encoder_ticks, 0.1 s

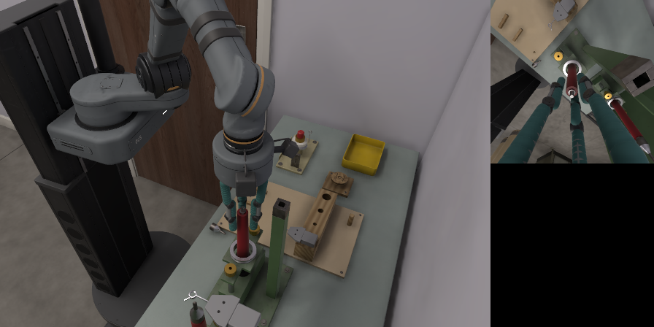R joints -25 63 25 99 -19 66 39, 489 -158 236, -1 -1 -100, 100 -9 -1, 31. Torso joints 796. Base. Camera 654 -574 805, -26 68 -68, 93 36 0
1760,2766,2328,3173,1836,2803,2495,31,796,0,0,2048

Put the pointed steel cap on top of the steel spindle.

1766,2759,2317,3167,1829,2824,2489,31,796,0,0,2048
